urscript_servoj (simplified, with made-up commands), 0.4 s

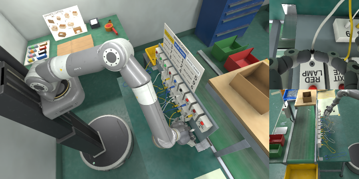R joints 29 69 -34 91 -52 -63 -16, 584 -477 954, 67 -3 -74, 13 99 7, 4, tips 0 -18 159, 30 93 177, 0 9 161, -30 92 177. Torso joints 954. Base. Camera 286 -576 1781, 17 53 -83, 87 -48 -13
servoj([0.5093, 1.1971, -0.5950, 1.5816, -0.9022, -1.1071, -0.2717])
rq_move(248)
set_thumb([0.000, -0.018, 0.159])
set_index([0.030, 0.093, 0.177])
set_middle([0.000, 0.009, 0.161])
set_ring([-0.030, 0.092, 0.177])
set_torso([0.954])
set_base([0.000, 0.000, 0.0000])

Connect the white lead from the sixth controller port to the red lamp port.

servoj([0.4786, 1.1935, -0.6256, 1.5157, -1.0187, -1.0728, -0.1450])
rq_move(255)
set_thumb([0.000, -0.008, 0.153])
set_index([0.030, 0.094, 0.176])
set_middle([0.000, -0.006, 0.151])
set_ring([-0.030, 0.094, 0.177])
set_base([0.000, 0.000, -0.0002])
